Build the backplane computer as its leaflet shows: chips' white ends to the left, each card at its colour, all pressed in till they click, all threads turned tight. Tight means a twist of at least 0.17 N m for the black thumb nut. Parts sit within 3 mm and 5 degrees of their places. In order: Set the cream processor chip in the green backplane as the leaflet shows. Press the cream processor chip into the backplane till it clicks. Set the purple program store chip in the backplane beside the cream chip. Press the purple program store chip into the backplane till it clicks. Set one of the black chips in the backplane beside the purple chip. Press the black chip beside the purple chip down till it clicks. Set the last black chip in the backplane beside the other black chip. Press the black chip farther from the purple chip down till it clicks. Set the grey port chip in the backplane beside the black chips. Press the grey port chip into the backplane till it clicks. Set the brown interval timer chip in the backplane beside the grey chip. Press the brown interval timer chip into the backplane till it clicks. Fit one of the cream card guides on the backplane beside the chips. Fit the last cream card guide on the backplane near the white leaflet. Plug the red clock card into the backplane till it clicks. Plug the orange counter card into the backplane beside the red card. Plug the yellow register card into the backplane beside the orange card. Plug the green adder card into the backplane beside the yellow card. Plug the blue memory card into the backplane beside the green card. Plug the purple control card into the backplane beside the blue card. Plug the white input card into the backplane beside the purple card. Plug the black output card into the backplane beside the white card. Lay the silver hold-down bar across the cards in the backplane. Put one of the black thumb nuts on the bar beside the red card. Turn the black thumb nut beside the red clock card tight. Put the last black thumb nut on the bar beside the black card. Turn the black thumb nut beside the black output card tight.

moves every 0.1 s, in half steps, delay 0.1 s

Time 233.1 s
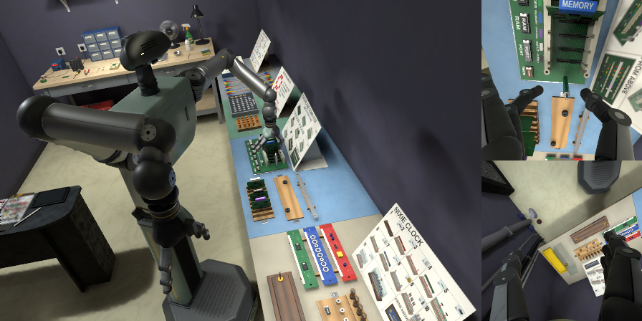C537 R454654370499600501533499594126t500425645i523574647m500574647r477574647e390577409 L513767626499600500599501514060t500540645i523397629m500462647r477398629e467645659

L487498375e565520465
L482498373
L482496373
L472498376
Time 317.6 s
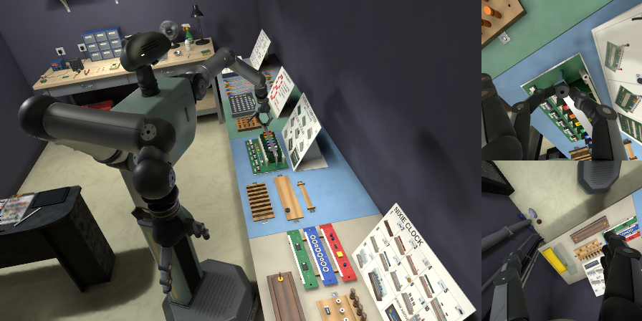C537 R454654370499600501533499594126t500425645i523574647m500574647r477574647e390577409 L505768702500600500588500452018t500520646i523398630m500484647r477398630e466643660

L497496499i500506505m500540475r500506505
Li500506505r500506505
Li500506505r500507505
Li500506504r500507504
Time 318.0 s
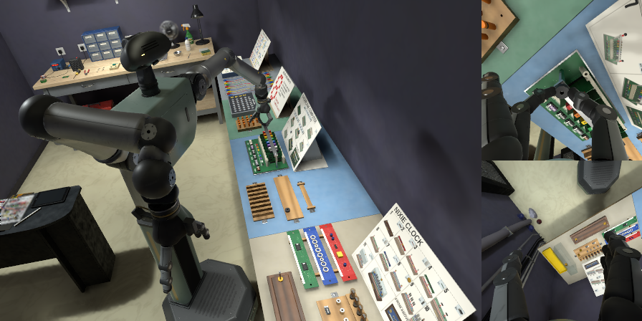C537 R454654370499600501533500594126t500425645i523574647m500574647r477574647e390577409 L506768702500600500582500443016t500518645i523404635m500484646r477405636e466643659

hold
L496496500500504500500i500503502r500505503
L496496500500520500500i500505503r500507504
L496496500500540500500
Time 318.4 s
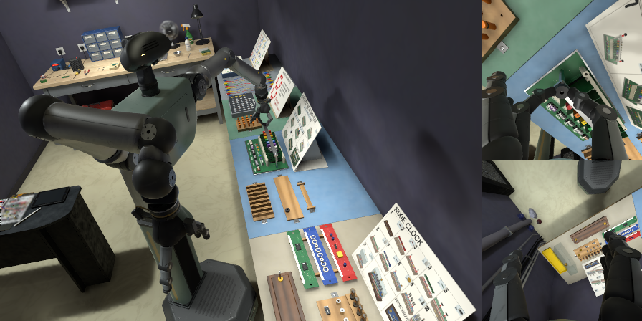C537 R454654370499600501533499594126t500425645i523574647m500574647r477574647e390577409 L506768702499600500582500442016t500518645i523411640m500484646r477413640e466644659

L497496499501548497500
L497496499501546497500
L497496499500530500500i500502501r500503501
L497496499500512500500
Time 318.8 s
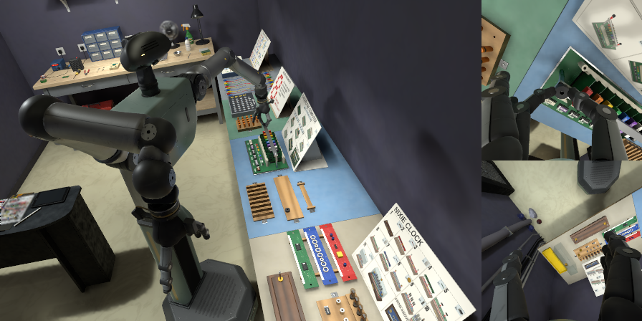C537 R454654370499600501533499594126t500425645i523574647m500574647r477574647e390577409 L506768702500600500560500420016t500518645i523415642m500484646r477419644e466643659

hold
Li500502501r500502501
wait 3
L496494500t500478490i500501500m500532483
Lt500492497m500512496
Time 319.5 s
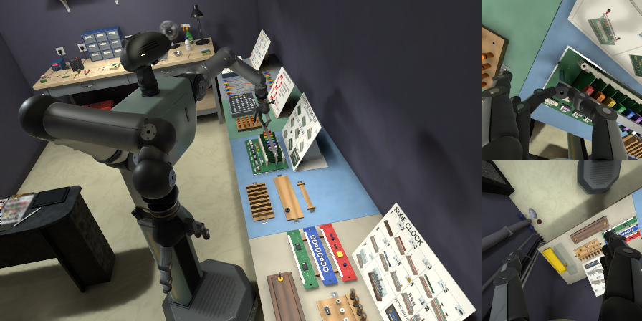C537 R454654370499600501533499594126t500425645i523574647m500574647r477574647e390577409 L506768702500600500557500418016t500518645i523418643m500484646r477423645e466643659

L496492500t500501500i500499500m500500501
Lm500499500
L497492499
L496492497t500500499m500499499
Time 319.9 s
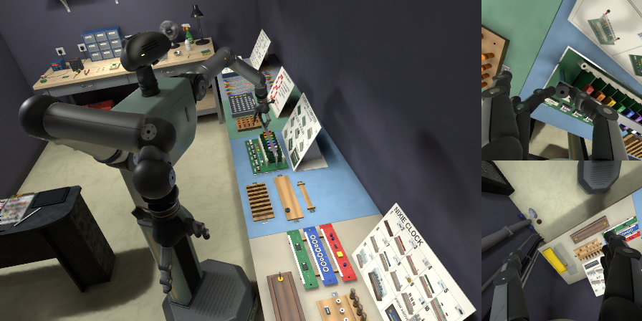C537 R454654370499600501533499594126t500425645i523574647m500574647r477574647e390577409 L506768702500600500557500418021t500521645i523417643m500483647r477423646e466643659

Lt500502499i500501500m500498499
Lt500505499i500494496m500494499r500491496
Lt500505500i500488492m500495500r500486492
Lt500503500i500485490r500483489
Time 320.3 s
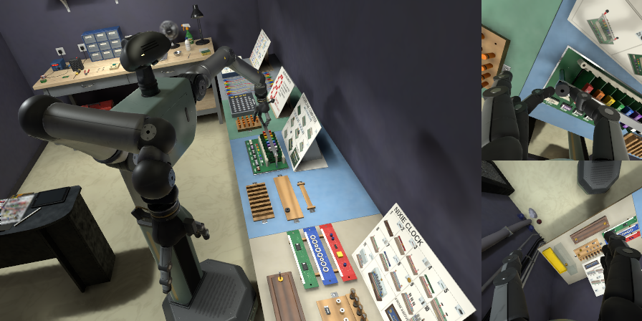C537 R454654370499600501533499594126t500425645i523574647m500574647r477574647e390577409 L505767702500600500556500417024t500522645i523417643m500480646r477421645e466642659

L497494499t500502501i500489492m500497501r500484489
L496478497t500503500i500491493m500497500r500488492
L496462491500496500500i500494495m500497500r500492494
L490464462500482500500t500502500r500496497
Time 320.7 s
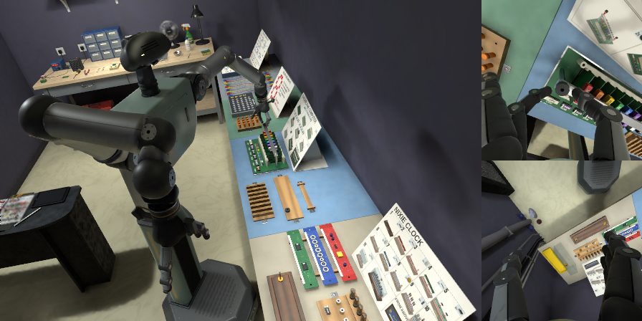C537 R454654370499600501533499594126t500425645i523574647m500574647r477574647e390577409 L505766702500600500556500417032t500526645i523402633m500476647r477401633e466640660

L484478427500466500500i500498498r500498498
L477494400500454500500
L472508384500446500500
L471516378498442501500i500498498e481480503
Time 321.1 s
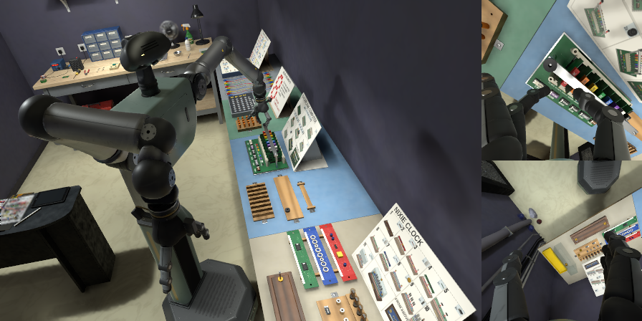C537 R454654370499600501533500594126t500425645i523574647m500574647r477574647e390577409 L503761689500600500573500432036t500528645i523399631m500474646r477398630e464628659

L474516379497442499500i500497497e487496504
L475516381500442500500e493504504
L476516380500442500500e497512504
L483516379498442501500
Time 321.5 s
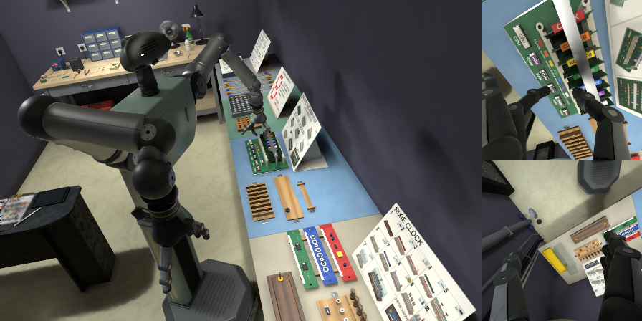C537 R454653370499600501533500594126t500425645i523574647m500574647r477574647e390577409 L497765662500600500595500470036t500528645i523400631m500474646r477397629e461626660

L486516377498440501500i500496497
L491518377498440501500
L496518379499440498500i500498498
L501518379500440500500
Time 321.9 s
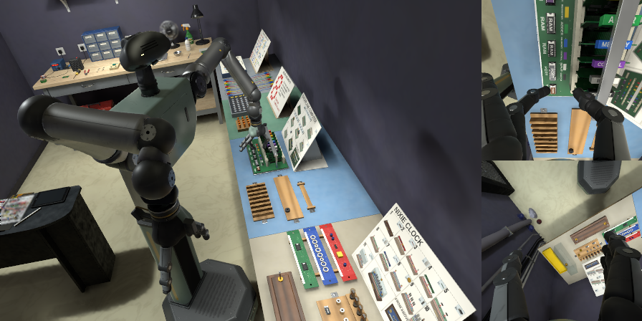C537 R454654370499600501533499594126t500425645i523574647m500574647r477574647e390577409 L495769636500600500599500513036t500528645i523398630m500474646r477397629e463633660

L506516377500440500500
L513516378498438501500
L518518379498438501500
L526518380500438500500
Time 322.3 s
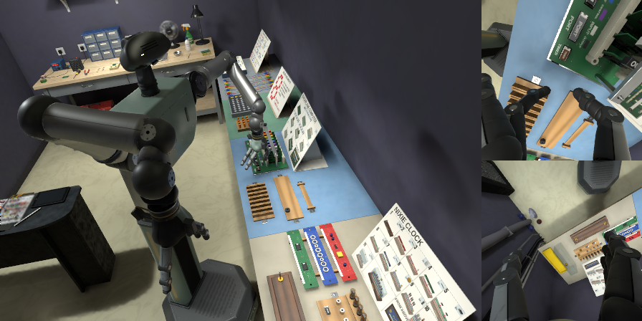C537 R454654370499600501533499594126t500425645i523574647m500574647r477574647e390577409 L496773609500600500584500555036t500528645i523397629m500474646r477397629e469650658

L531516382500438500500
L537516386500440500500
L543516387500442500500
L546516386500440500500e559582406
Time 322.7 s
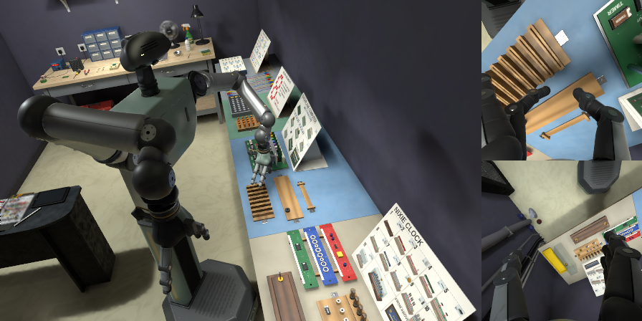C537 R454654370499600501533499594126t500425645i523574647m500574647r477574647e390577409 L504777584500600500551500586036t500528645i523397629m500474646r477397629e479673646

L545516388500440500500e568552402
L545516388500442500500e575526398
L548516389500442500500e572512393
L546514395498444501500e562506396
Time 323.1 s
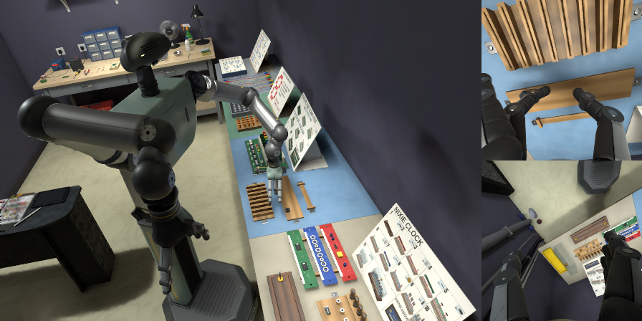C537 R454654370499600501533499594126t500425645i523574647m500574647r477574647e389577409 L514781559500600500510500600036t500528645i523397629m500474646r477397629e493685625

L540514409500452500500e542510405
L525520438499468498500e520516432
L510526471499484498500
L503518492497492499500
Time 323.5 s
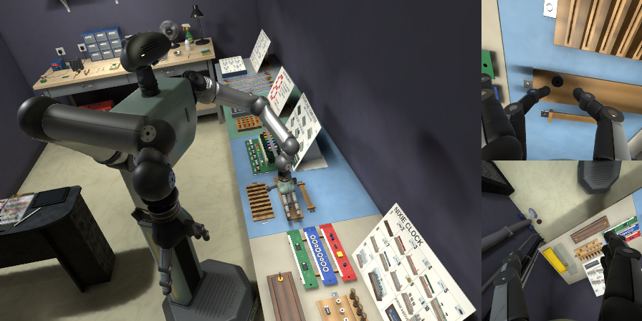C537 R454654369499600501533499594126t500425645i523574647m500574647r477574647e389577409 L523784540500600500476499597036t500528645i523397629m500474646r477397629e502688606

hold
L499500503500500500500
L498500501
hold
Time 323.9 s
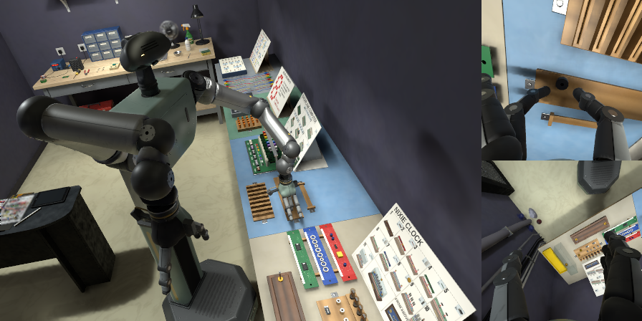C537 R454654370500600501533499594126t500425645i523574647m500574647r477574647e389577409 L523787539500600500473500596036t500528645i523397629m500474646r477397629e502689604

hold
hold
hold
hold
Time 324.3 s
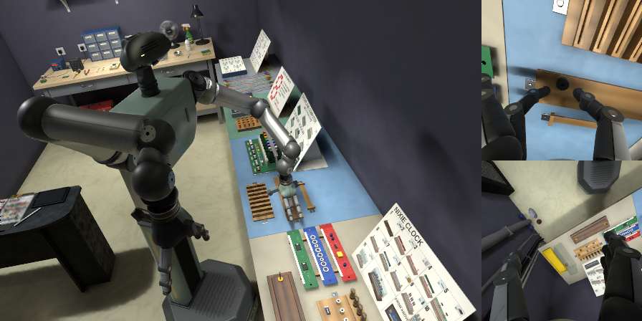C537 R454654369499600501533499594126t500425645i523574647m500574647r477574647e389577409 L523787538500600500473500596036t500528645i523397629m500474646r477397629e502689604

hold
L499500503
L500500504
hold
hold
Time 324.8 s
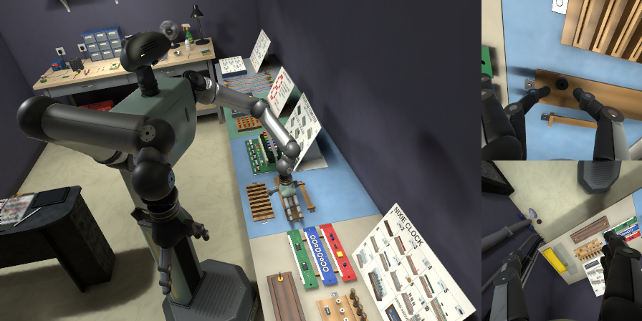C537 R454654370499600501533499594126t500425645i523574647m500574647r477574647e389577409 L524787539500600500473500596036t500528645i523397629m500474646r477397629e502689604

hold
L496510502499492498500
L496522502499486498500t500495499i500501501m500507499r500501501
L496526502500488500500t500499500i500499500m500501500r500500499
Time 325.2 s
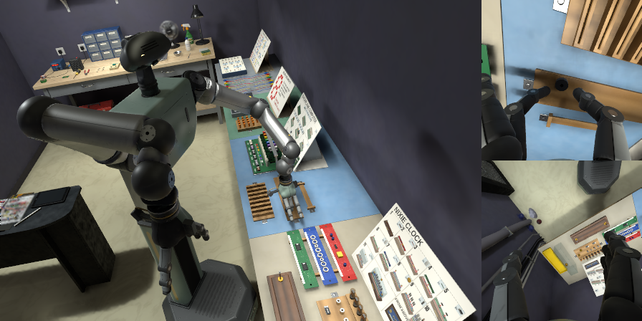C537 R454654370499600501533499594126t500425645i523574647m500574647r477574647e389577409 L523789539500600500469500595036t500528645i523397629m500474646r477397629e502689604

L498524501t500497499i500501500m500503499r500501500
L498514501t500492498i500503503m500510497r500504503
L499506503t500498501i500501500m500502501r500499500
Lt500497501m500502501
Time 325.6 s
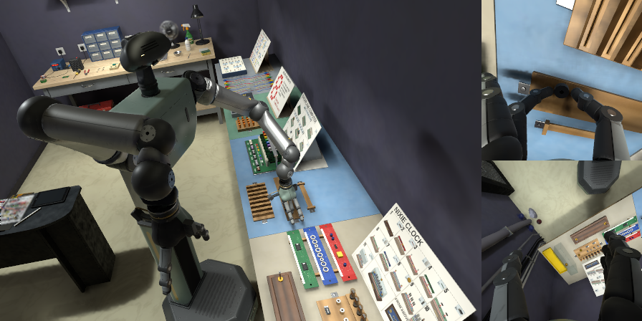C537 R454654370499600501533499594126t500425645i523574647m500574647r477574647e389577409 L523793539500600500466500594024t500523644i523400632m500481645r477400630e500692603

Lt500498501i500497497m500501502
L498500501t500496500m500504500
Lt500497499m500504499
Lt500491497i500499499m500514495r500503502
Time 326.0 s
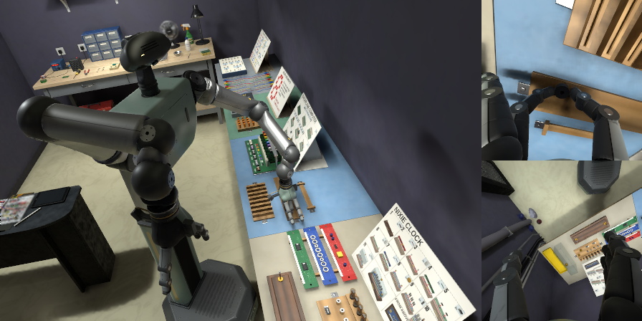C537 R454654370499600501533499594126t500425645i523574647m500574647r477574647e389577409 L523793539500600500466500594021t500521645i523401633m500482647r477397629e500692603

Lt500485494i500502502m500522490r500506505
Lt500483493i500505504m500523489r500506505
Li500506504m500523490r500506505
L498490505498498501500t500484494i500506504r500506505
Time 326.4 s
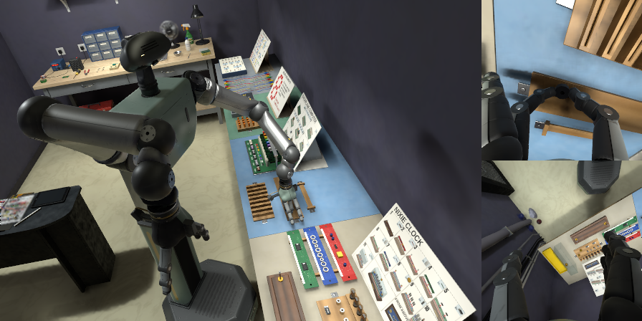C537 R454654370499600501533499594126t500425645i523574647m500574647r477574647e389577409 L523794539500600500466500594017t500519644i523405636m500484646r477403634e500692603

L498472510498496501500i500505504r500507505
L497460530499482498500i500507504r500507505
L494462565500460500500
L492464596500442500500i500504502m500524489r500504503
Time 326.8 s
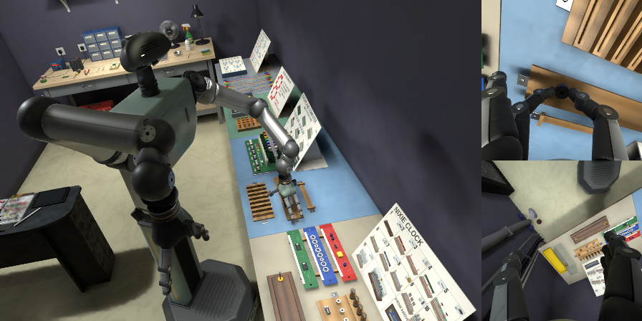C537 R454654369499600501533499594126t500425645i523574647m500574647r477574647e389577409 L523788543500600500457501590017t500519644i523413641m500484646r477410639e500690607

L491464612500432500500i500504502r500502501
L490462619500428500500i500505502
L489462622500424500500r500499499
L489462617499426503500i500504502
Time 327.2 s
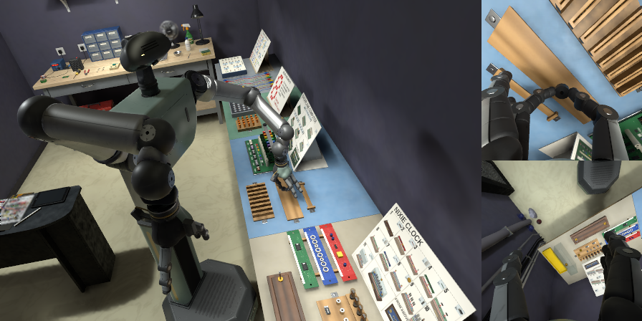C537 R454654370499600501533499594126t500425645i523574647m500574647r477574647e389577409 L521780567501600500418501557017t500519644i523419643m500484646r477416643e493684627

L491460616499426503500e459436579
L491460614500426500500e458428572
L490462614500426500500
L488462615500426500500
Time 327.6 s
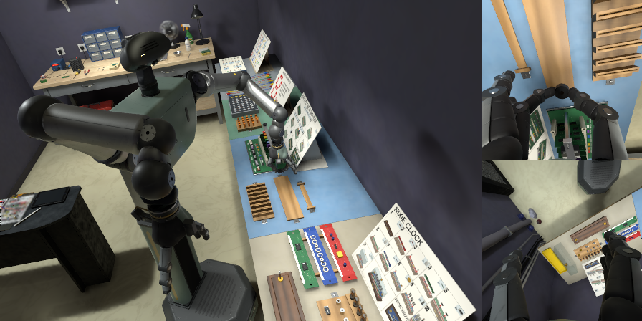C537 R454654370499600501533499594126t500425645i523574647m500574647r477574647e389577409 L519772592500600500400500504017t500519644i523421645m500484646r477416643e483670645

L488462615500426500500
L488464611498430501500
L491464605498434501500
L493480581500448500500
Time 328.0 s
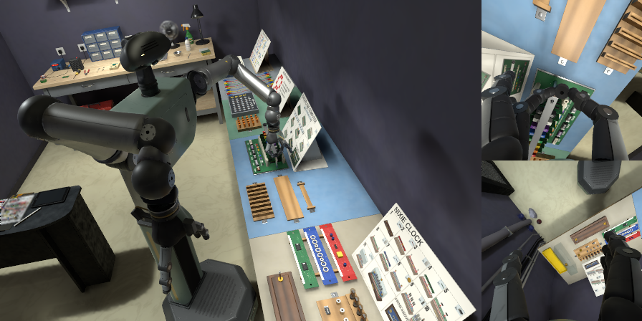C537 R454654370499600501533499594126t500425645i523574647m500574647r477574647e389577409 L517764616500600500412499452017t500519644i523421645m500484646r477416643e472652656

L495508545500472500500
L497520517501488502500
hold
hold
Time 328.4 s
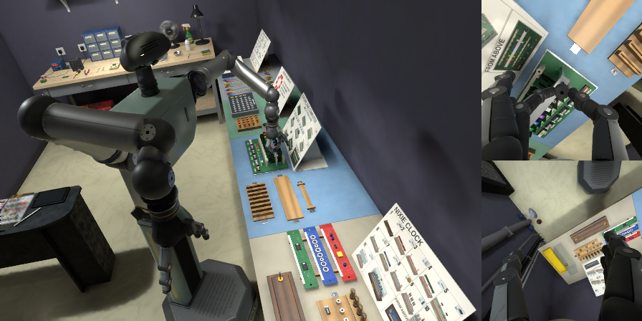C537 R454654370499600501533499594126t500425645i523574647m500574647r477574647e390577409 L516765625499600500424499436017t500519644i523421645m500484646r477416643e469646658

L496498500
hold
hold
hold
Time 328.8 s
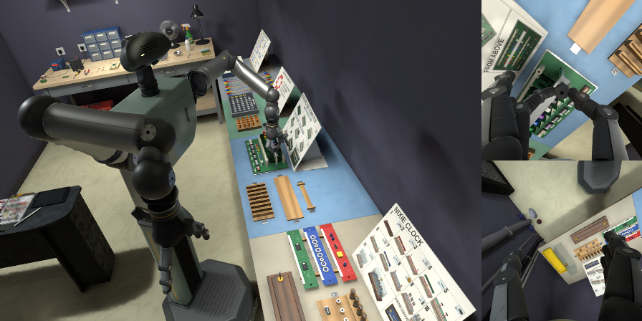C537 R454654370499600501533499594126t500425645i523574647m500574647r477574647e390577409 L516765625499600500423499436017t500519644i523421645m500484646r477416643e469646658

hold
hold
hold
hold
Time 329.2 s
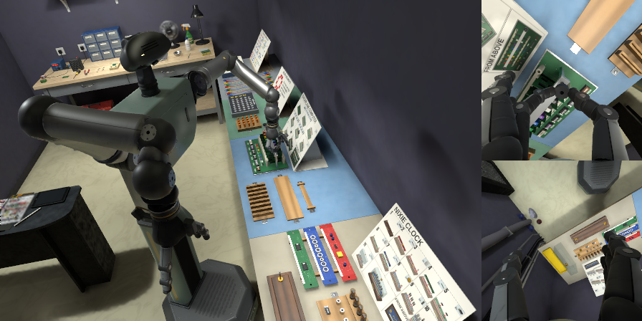C537 R454654370499600501533499594126t500425645i523574647m500574647r477574647e390577409 L516765625499600500423499436017t500519644i523421645m500484646r477416643e469647658

L499498498
hold
L497498499
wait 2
L497504499502500495500
L497512499503500492500
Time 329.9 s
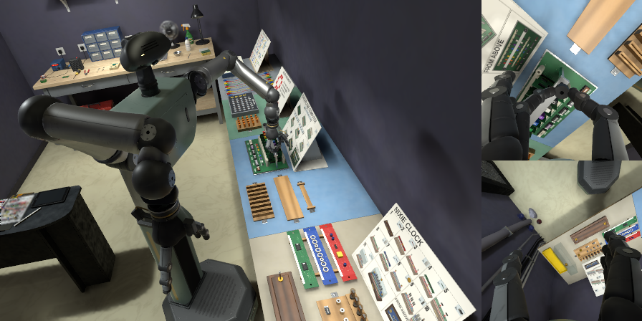C537 R454654370499600501533499594126t500425645i523574647m500574647r477574647e390577409 L516765625499600500423499436017t500519644i523421645m500484646r477415643e469647658

L497514499
L499512498501508497500
L500506500501546497500
L498502501500586500500
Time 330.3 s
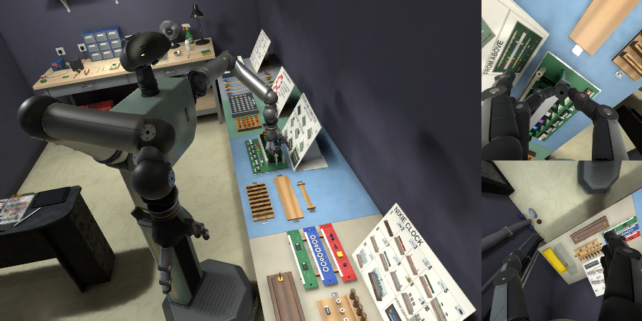C537 R454654370499600501533499594126t500425645i523574647m500574647r477574647e390577409 L516768625503600502422503437017t500518644i523421645m500483646r477415643e469647658

L498500501500604500500
L498500501500608500500
L499500498500610500500
L499500498500610500500
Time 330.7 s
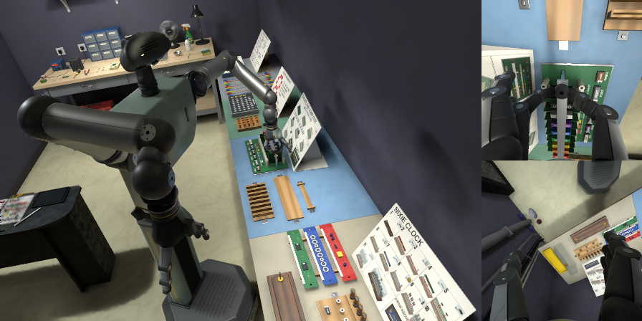C537 R454654370499600501533499594126t500425645i523574647m500574647r477574647e390577409 L517768625503600499400503503017t500518644i523421645m500484646r477415643e468647658

L499500498500610500500
L499500498500610500500
L499500498500608500500
L499500498501608497500
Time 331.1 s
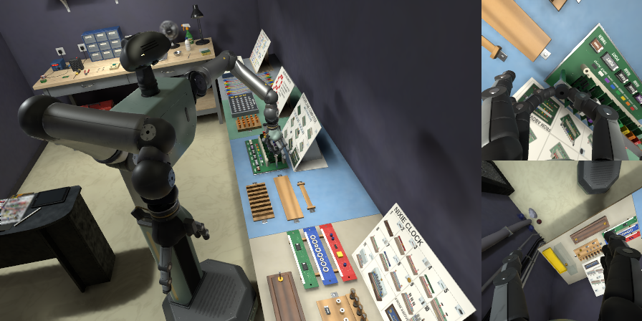C537 R454654370499600501533499594126t500425645i523574647m500574647r477574647e390577409 L517768625501600496434503575017t500518644i523421645m500484646r477415643e469647658

L499500498501610497500
L498500496500612500500
L498500496500608500500
L496500497500608500500
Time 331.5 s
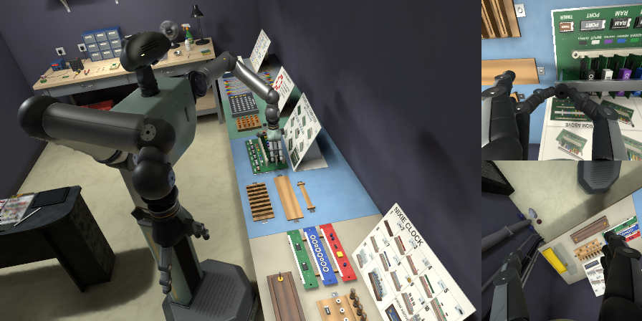C537 R454654370499600501533499594126t500425645i523574647m500574647r477574647e390577409 L517768625499600496509504600017t500518644i523421645m500484646r477415643e469648658

L496500497502610499500
L496500497502612499500
L496500497500610500500
L496500497500608500500
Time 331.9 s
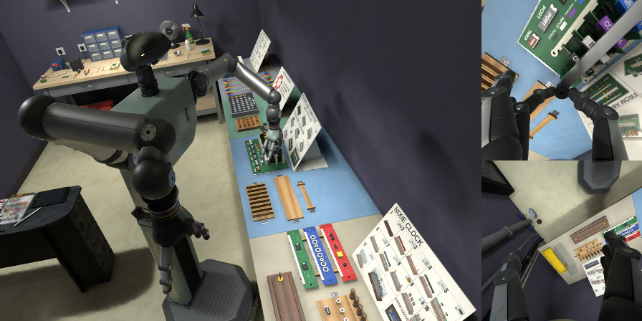C537 R454654370499600501533499594126t500425645i523574647m500574647r477574647e390577409 L517768624497600498579504562017t500519644i523421645m500484646r477415643e470650657

L496500497500610500500
L496500497502610499500
L495500498502610499500
L496500500500610500500
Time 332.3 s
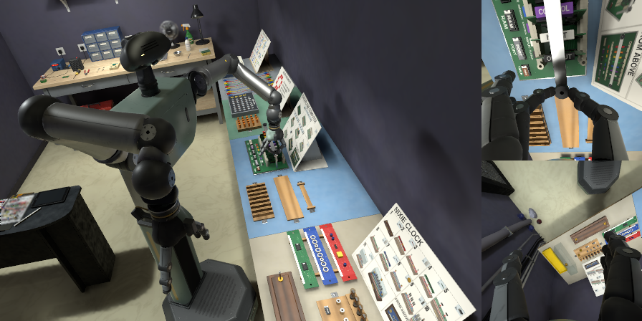C537 R454654370499600501533499594126t500425645i523574647m500574647r477574647e390577409 L517768624496600501599504486017t500519644i523421645m500484646r477415643e471651657

L496500500500608500500
L496500500500610500500
L496500500500610500500
L496500500500610500500
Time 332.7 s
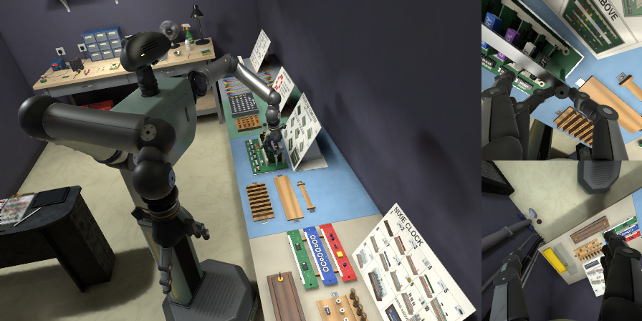C537 R454654370499600501533499594126t500425645i523574647m500574647r477574647e390577409 L516768624498600503558504418017t500518644i523421645m500484646r477415643e471651657

L496500500499610498500
L497500499499602498500t500489496i500501500m500519492r500497498
L497498499502564499500t500496499m500507498r500499499
Lt500501500i500499500m500500501r500499500
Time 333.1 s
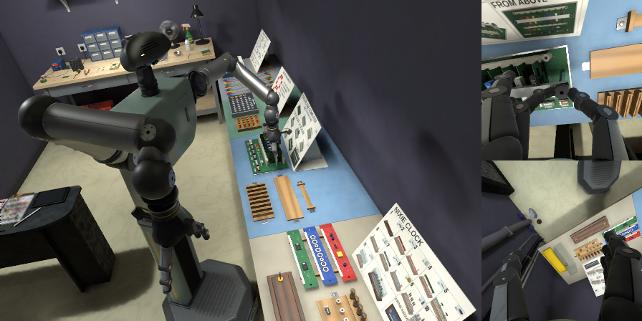C537 R454654370499600501533499594126t500425645i523574647m500574647r477574647e390577409 L516768625501600503482503402017t500518644i523421645m500483646r477415643e470649658

L497498499i500499500m500499500
Lt500501500r500498499
Lt500501500m500500499
Lt500504500i500497499m500498499r500497498
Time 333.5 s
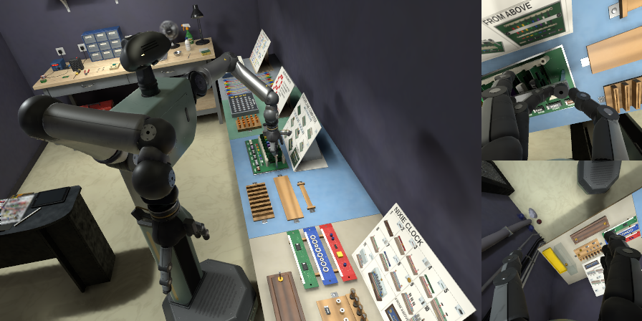C537 R454654370499600501533499594126t500425645i523574647m500574647r477574647e390577409 L516768624501600503472504404022t500520644i523421645m500480647r477415643e470649658

Lt500502500m500500499r500498499
L499496503496468500500t500503500i500498499m500498500
L500494504492424502500t500501500
L500494504494396501500i500496497r500496497
L498496501497392499500t500501500i500489493r500492495
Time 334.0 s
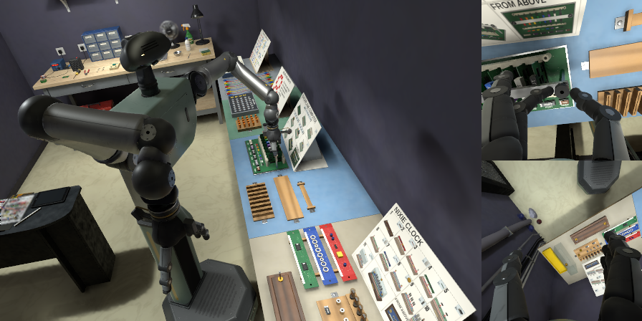C537 R454654370499600501533499594126t500425645i523574647m500574647r477574647e390577409 L517768625500600501499501400026t500523644i523419644m500479646r477413642e469648658

L497496499497392499500i500488493m500499500r500491494
L497498499497392499500i500490494r500492494
L497498499498390501500i500492494r500493494
L497498499500392500500t500501500i500494495m500499500
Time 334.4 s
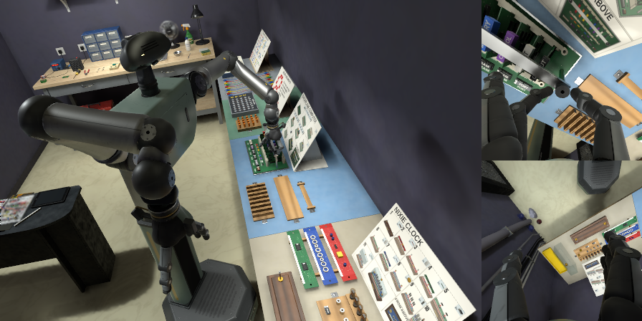C537 R454654370499600501533499594126t500425645i523574647m500574647r477574647e390577409 L516767625500600499572499430028t500523644i523406637m500478646r477405636e469647658

L499498498500390500500i500493494r500492493
L497500499498390501500i500492493r500493494
L497500499498390501500i500493494
L497498499500390500500i500496496r500497498
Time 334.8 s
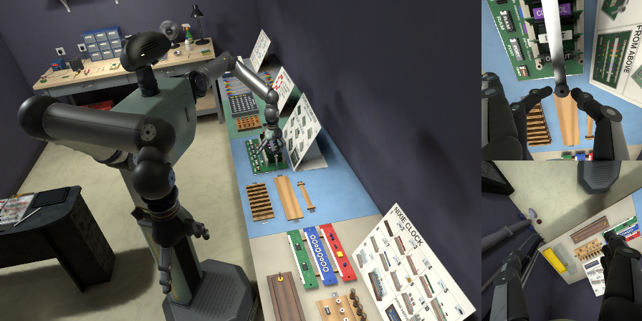C537 R454654370499600501533499594126t500425645i523574647m500574647r477574647e390577409 L516767625500600500600500504029t500524644i523402633m500477646r477402633e469648658

L499498498500390500500i500497497r500496496
L499498498498392501500
L498498501497392499500i500499499
L498498501499390498500
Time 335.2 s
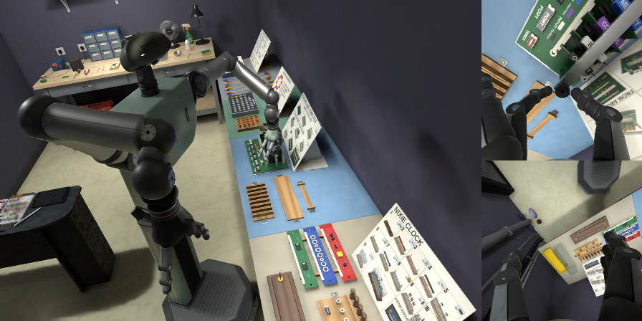C537 R454654370499600501533499594126t500425645i523574647m500574647r477574647e390577409 L517767624500600500566500575029t500524644i523398629m500477646r477399630e469648658

L497498499500390500500
L499498498498392501500
L498500501498390501500
L498500501498392501500
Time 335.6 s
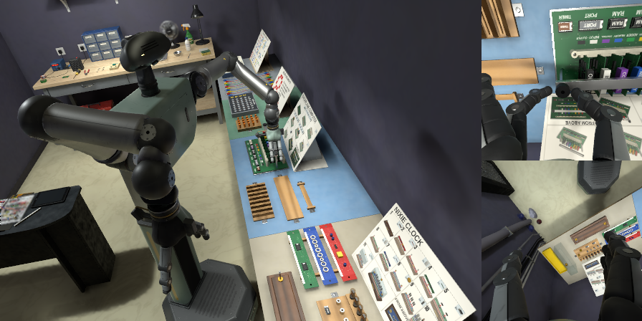C537 R454654370499600501533499594126t500425645i523574647m500574647r477574647e390577409 L517767624500600500489500599029t500524644i523397629m500477646r477397629e469648658

L498498501497390499500
L498498501499392498500
L498498501500392500500
L497498499498390501500
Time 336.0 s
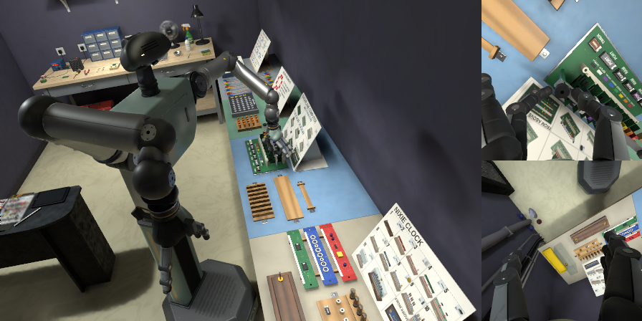C537 R454654370499600501533499594126t500425645i523574647m500574647r477574647e390577409 L517767625501600500421501561029t500524644i523397629m500477646r477397629e469648658

L497498499498390501500
L498498501498392501500
L498498501497392499500t500497500m500504500
L498498501499392498500t500494500m500507500
